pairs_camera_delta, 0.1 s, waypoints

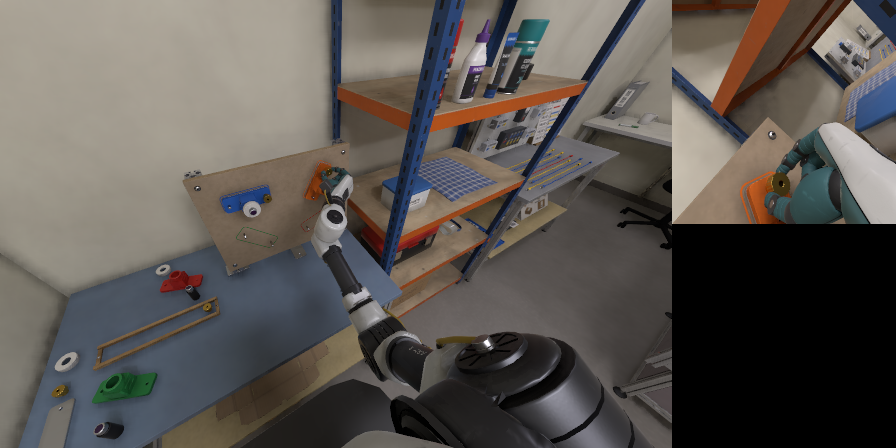R -22 -167 726, -49 -58 64, 86 -44 27, 9, tips 18 30 124, 18 63 125, 6 45 63, -10 42 56, -22 42 51. Base. Head -30 42. Camera 1544, 0 -74 -67

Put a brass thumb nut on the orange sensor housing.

position x=+1 y=-2 z=+1 rotation rx=-11.6 ry=-13.4 rz=+15.3 grip=-9 thumb thumb_x=+2 thumb_y=+23 thumb_z=-8 index index_x=+1 index_y=-21 index_z=-8 middle middle_x=+0 middle_y=+0 middle_z=+0 ring ring_x=+1 ring_y=-1 ring_z=+1 little little_x=+1 little_y=-1 little_z=+0 | base forward=+0 left=-1 turn_left=+0.0 | head pan=+0.9 tilt=+0.0
